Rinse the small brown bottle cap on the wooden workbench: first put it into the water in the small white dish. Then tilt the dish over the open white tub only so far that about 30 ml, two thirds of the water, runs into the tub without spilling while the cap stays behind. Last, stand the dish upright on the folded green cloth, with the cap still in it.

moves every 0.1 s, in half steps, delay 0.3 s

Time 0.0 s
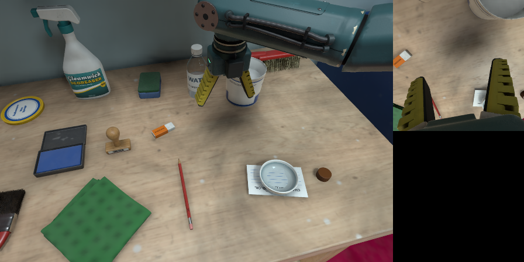C549 R517601362500600500597500523092e571534311

hold
R506502496
R515504489500502500494
R533508477500504500500
R549510464500506500493
R567516451500506500500
R576520444500508500494
R582522440500510500500
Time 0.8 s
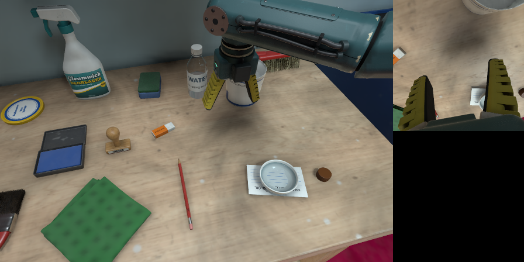C549 R523603358500600500598500521080e577535307

R583520438500510500493
R585520439498508499500
R585520439498508499493
R582520440500510500500
R583520438500510500494
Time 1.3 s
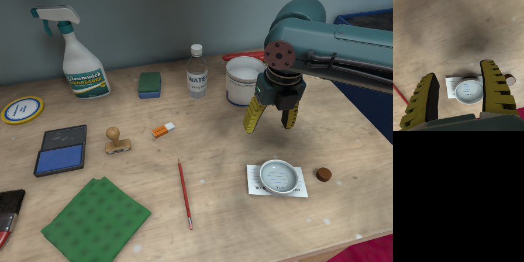C549 R545608342500600500599500513068e600534294

R579520443500508500500
R569518450500508500500
R552512462
R534508475499504502500
R519504486
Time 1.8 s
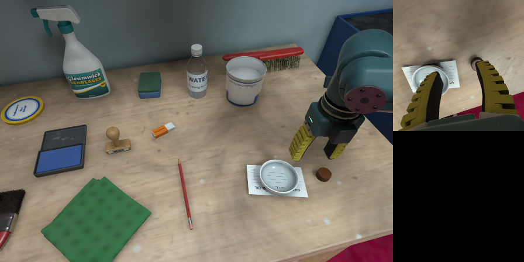C549 R566613327500600500600500505058e622526286

R507502494500500500497
R501502498500500500497
hold
R500500500
hold
